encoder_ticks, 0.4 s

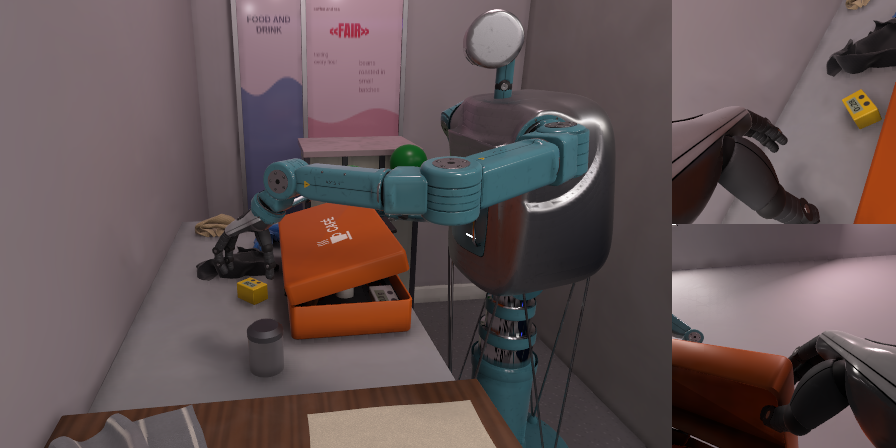R joints -17 10 20 116 -43 53 87, 391 -227 955, 68 70 -19, 27 -1 96, 33, tips 16 22 124, 21 70 125, 4 71 125. L joints 92 33 -85 69 80 -53 6, 665 177 946, 0 0 -100, -86 51 0, 80, tips 15 1 124, 22 -94 126, 4 -95 126. Torso joints 277. Base. Camera 626 1099 1340, -14 -94 -31, -99 15 0
1850,2166,2270,3366,1557,2655,3038,33,16,22,124,21,70,125,4,71,125,3093,2426,1086,2833,2963,1447,2117,80,15,1,124,22,-94,126,4,-95,126,277,0,0,2048

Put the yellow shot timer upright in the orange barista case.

1848,2170,2271,3369,1555,2653,3041,18,16,31,123,21,64,124,4,67,124,3077,2281,1117,2699,3030,1436,1940,81,15,1,124,21,-94,126,4,-95,126,278,0,0,2048
